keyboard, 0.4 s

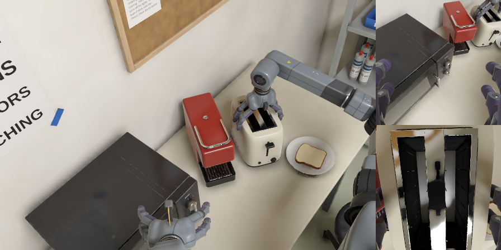R 184 1122 986, -2 100 9, 97 0 23, 151, tips 22 -90 173, 22 86 175, -22 86 174, -22 -89 172. L -119 885 447, -6 67 74, 100 5 4, 151, tips 22 88 176, 22 -88 176, -22 -88 176, -22 88 176. Camera 1301, -7 75 65, 100 9 0

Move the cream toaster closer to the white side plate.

R> f10 x9 thumb 0 -4 -1 index 0 6 -1 middle 0 5 -1 ring 0 -6 -1
